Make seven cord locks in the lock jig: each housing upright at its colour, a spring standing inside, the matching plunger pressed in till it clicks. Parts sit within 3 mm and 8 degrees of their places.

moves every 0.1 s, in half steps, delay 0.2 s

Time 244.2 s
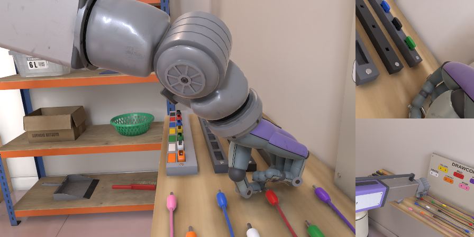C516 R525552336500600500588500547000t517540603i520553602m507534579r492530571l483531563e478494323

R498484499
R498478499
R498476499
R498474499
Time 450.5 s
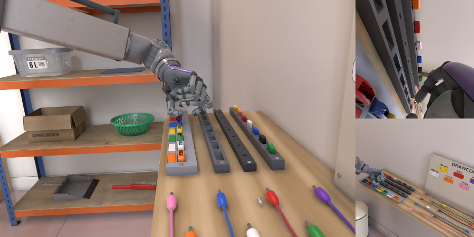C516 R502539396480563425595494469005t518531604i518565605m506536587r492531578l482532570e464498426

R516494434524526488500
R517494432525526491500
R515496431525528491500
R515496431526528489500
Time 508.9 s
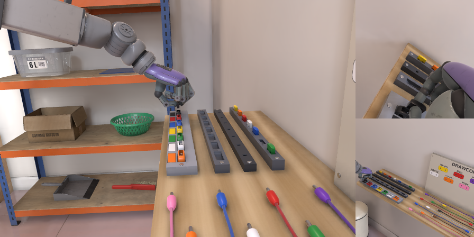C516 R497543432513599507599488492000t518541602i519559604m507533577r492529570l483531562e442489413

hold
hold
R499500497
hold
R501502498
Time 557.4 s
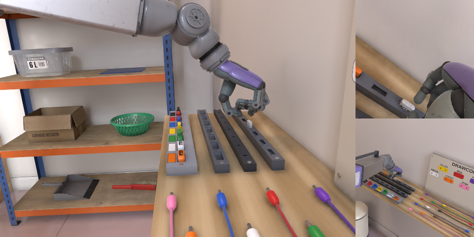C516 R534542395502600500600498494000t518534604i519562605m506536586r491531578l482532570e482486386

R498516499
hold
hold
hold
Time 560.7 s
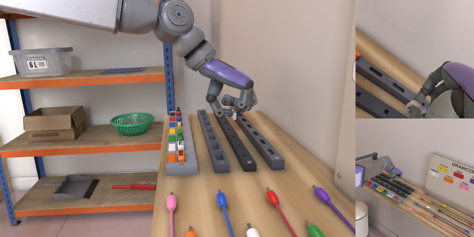C516 R524539388503600500600497494000t518540603i519559604m507534577r492529570l483531562e471484380

R411498445
R419502451
R433506460
R454508472
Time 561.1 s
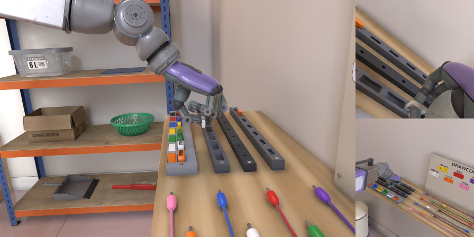C516 R509539379503600500600497494000t518540603i519559604m507534577r492529570l483531562e453483370

hold
R494500495
hold
hold
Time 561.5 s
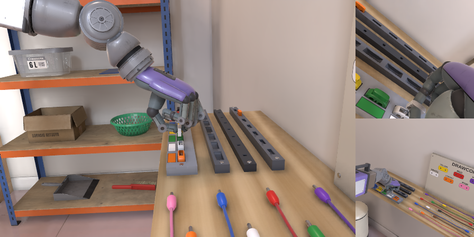C516 R497541371503600500600497494000t518540603i519559604m507534577r492529570l483531562e444484365

R500504500
R500512500
R501514498
R499510497
R499506497
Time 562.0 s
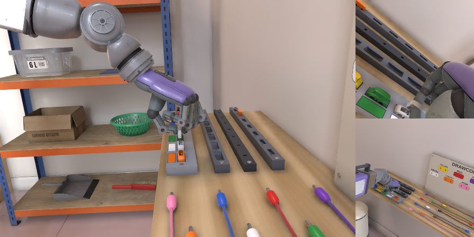C516 R497542372502600500600498494000t518540603i519559604m507534577r492529570l483531562e444485365

R498504499
hold
hold
hold
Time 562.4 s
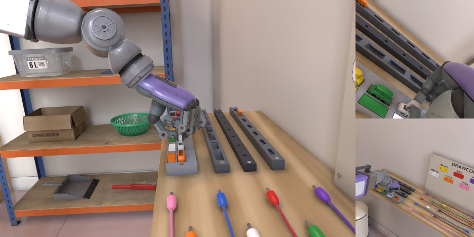C516 R497544371502600500600498494000t518540603i519559604m507534577r492529570l483531562e445486365

R499500497
R498502499
R498504499
R498502499
R499502497
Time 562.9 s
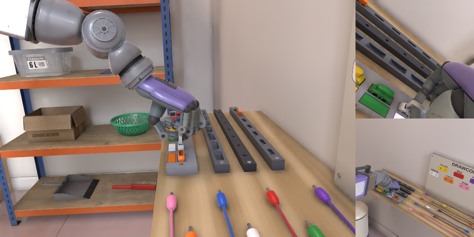C516 R497544372502600500600498494000t518540603i519559604m507534577r492529570l483531562e445487365

R499502497
hold
R498500499
hold
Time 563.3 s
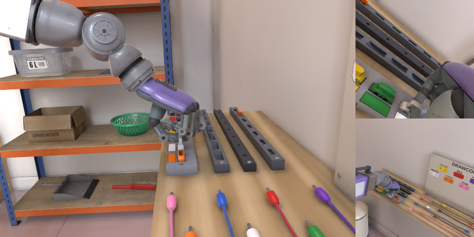C516 R497545371502600500600498494000t518540603i519559604m507534577r492529570l483531562e445487365

hold
hold
hold
Rt500501500r500500499
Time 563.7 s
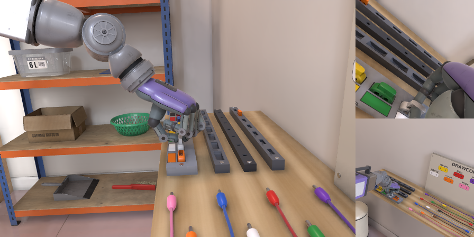C516 R497545372502600500600498494000t518540603i519559604m507534577r492529570l483531562e445488365

Rt500499500i500501500r500499500
Rr499500500
Rt500499500r500500499
Rt500499500i500501500r500500499
Rt500498500i500502500
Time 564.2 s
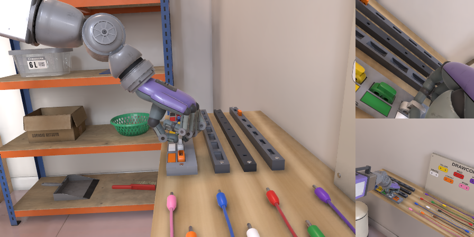C516 R497545372502600500600498494000t518539603i519560604m507534577r492529571l483531562e445488365

hold
Rt500498500m500501503r500501502l500500502
Rt500498500m500501505r500501503
Rt500498500m500501506r499502505l500500502
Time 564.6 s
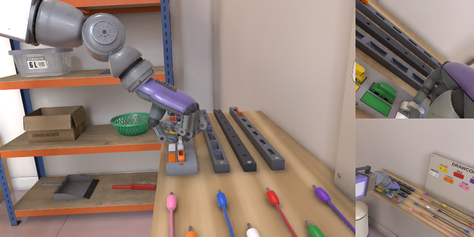C516 R497545372502600500600498494000t518537603i519561604m507534577r492529570l483531562e445488365

Rm499501506r499501503l500500502
Rr500501503l500501502
R499492497t500499500m499501503r500501503l500502506
R499482497m500501502
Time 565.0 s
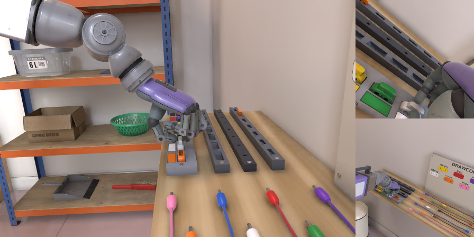C516 R497545372502600500600498494000t518535603i519562604m506535584r491531575l483531565e445488365

R500474500
R503472504t500499501
R515478519l500500501
R535484545
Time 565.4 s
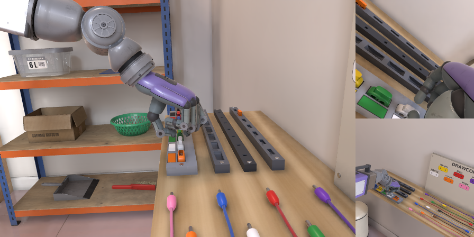C516 R497542372502600500600498494000t518534603i519562604m506536586r491532578l482532570e445485365

R555490567
R565494579
R568498583
R568498585
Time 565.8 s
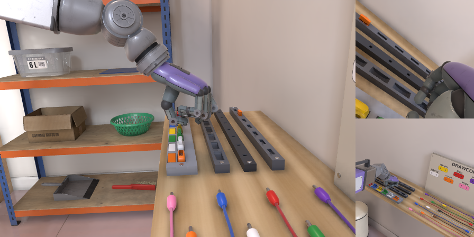C516 R505540382502600500600498494000t518534604i519562604m506536586r491532578l482532570e451483372

R568498585l500500501
R568498583
R567498584
R568496585
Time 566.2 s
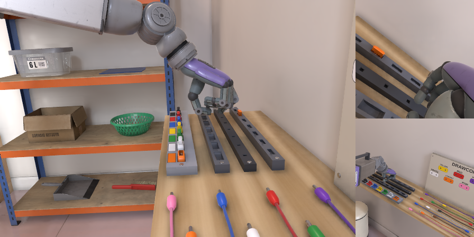C516 R519540399502600500600498494000t518534604i519562604m506536586r491532578l482532570e465484387

R563500578
R552508565
R534520543
R518528523
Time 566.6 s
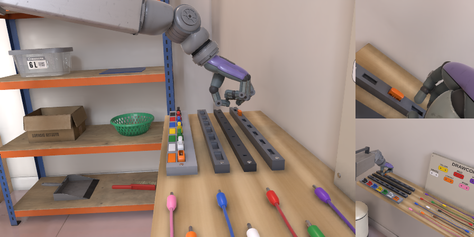C516 R532540415502600500600498494000t518534604i519562604m506536586r491532578l482532570e479484402

R507528508
R500522500
R498514499
hold
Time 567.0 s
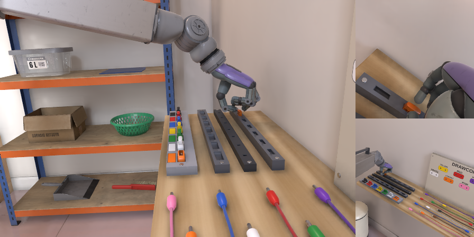C516 R535545420502600500600498494000t518534604i519562604m506536586r491532578l482532570e484489408

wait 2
Rt500502500i500499500
Rt499505500i500496500
hold
Ri501496500
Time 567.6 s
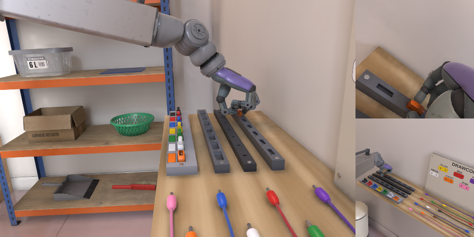C516 R535547420502600500600498494000t518534604i519562604m506536586r491532578l482532570e484491408

Rt500502500i501495499
Rt500498499i500499499
Rt501500498i500498498m500499497r500499496l501500498
Rm500498496l501499496
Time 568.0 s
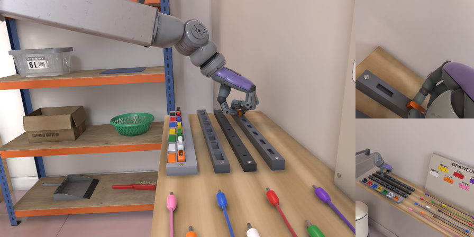C516 R535547420502600500600498494000t517538605i519558604m506536586r491532578l482532570e484491408

Rt501503498i501497499m500498496r500499496
Rt500503499i500498499m500498496r500499496l501499496
Rm500499496r500499496l501500497
Ri500498499r500499496l501500497
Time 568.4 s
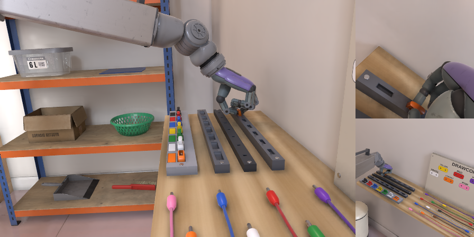C516 R535547420502600500600498494000t518537603i519557603m506534583r491531575l482531567e484491408

Rm500500497r500499496
R498490499m500500497r500499496
R499480497
R497468494
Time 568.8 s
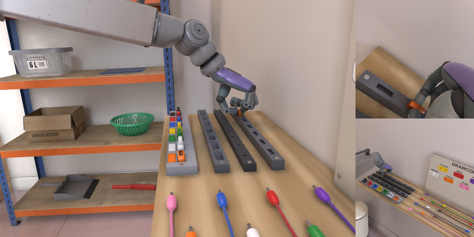C516 R535547420502600500600498494000t518538604i519557603m506533579r492530571l483531563e484491408

R491462486
R474466464
R456476437
R444488417
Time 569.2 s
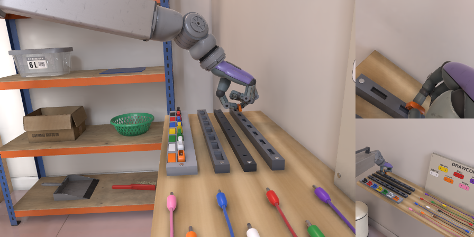C516 R535542419502600500600498494000t518538604i519557603m507534577r492529570l483531562e483487407

R440494408
R438498407
R439498405
R440498408
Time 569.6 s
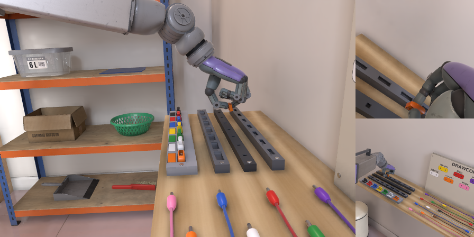C516 R526539404502600500600498494000t518538604i519557603m507534577r492529570l483531562e473484394

R438498407
R438498407
R438498407
R439498405
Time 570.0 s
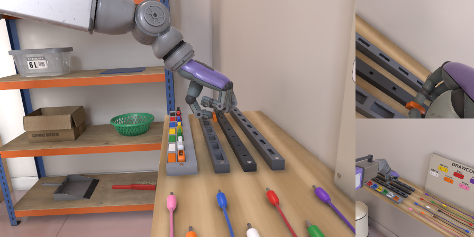C516 R514539386503600500600498494000t518538604i519557603m507534577r492529570l483531562e461483377

R442498409
R449502421
R458508438
R476506465
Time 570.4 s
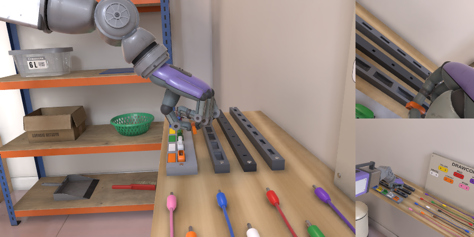C516 R502539368503600500600498494000t517538604i519557603m507534577r492529570l483531562e449483362

R490502484
hold
hold
R498498499
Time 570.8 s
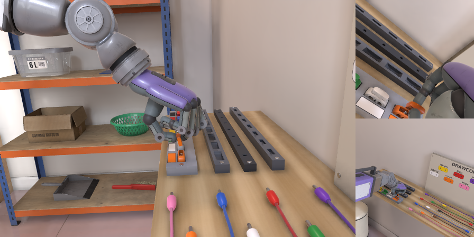C516 R497541359502600500600498494000t517538604i519557603m507534577r492529570l483531562e444483355

R498500499504500497500
R501506498511500492500
R501510498514500491500
R501512498
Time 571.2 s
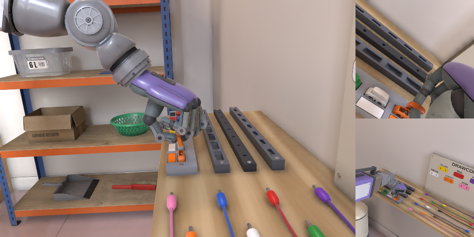C516 R497541359503600502600497494000t517538604i519557603m507534577r492529570l483531562e444484355

R500508500
R500506500
hold
hold
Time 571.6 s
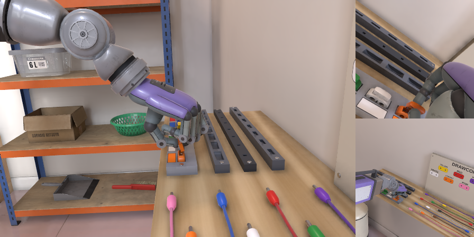C516 R498543360506600506600494494000t517538604i519557603m507534577r492529570l483531562e443487353

hold
R496496498
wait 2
R499500497
hold
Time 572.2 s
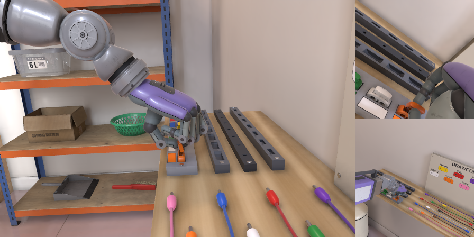C516 R497543360506600506600494494000t517538604i519557603m507534577r492529570l483531562e443487353

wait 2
R498502499
R500504500
R500504500
R498504499
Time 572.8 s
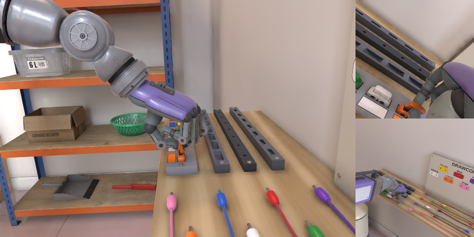C516 R497544359506600506600494494000t517538604i519557603m507534577r492529570l483531562e443487353

R498504499
R498506499
hold
hold
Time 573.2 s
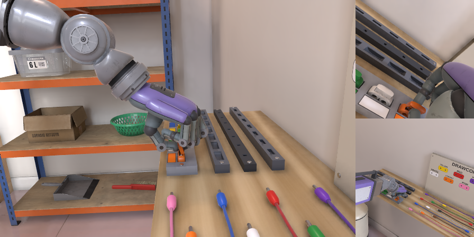C516 R497545360506600506600494494000t518538603i519556603m507534577r492529570l483531562e443488353

hold
R499498497
R499496497
R499494497
R498492499
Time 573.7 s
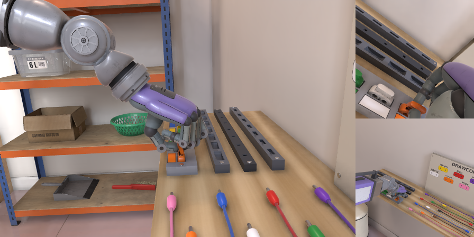C516 R498545360506600506600494494000t518538603i519556602m507534577r492529570l483531562e443488353

R498490499
R498488499
R498488499
R498488499
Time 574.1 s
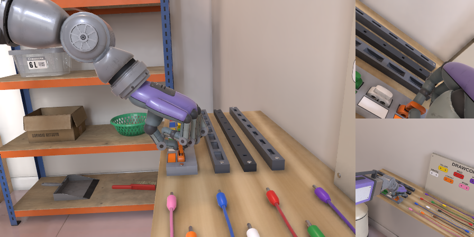C516 R498544360506600506600494494000t517538603i519556603m507534577r492529570l483531562e443487353

hold
hold
hold
R499500497500500513500
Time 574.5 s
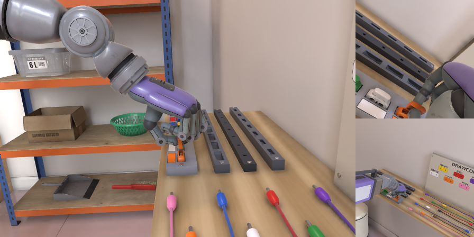C516 R497542360506600506600494494000t517538603i519556603m507534577r492529570l483531562e443486353

R499502497500500525500
R499506497501500523500
R498506499
R498504499t501503499i500498500
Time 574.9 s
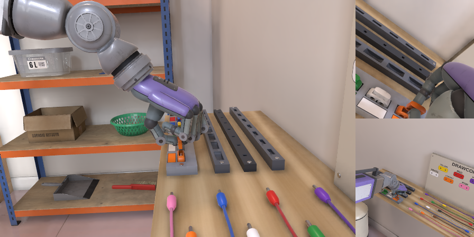C516 R497542360498600506600502494000t517538603i519556603m507534577r492529570l483531562e446484353

R498502499
hold
hold
hold
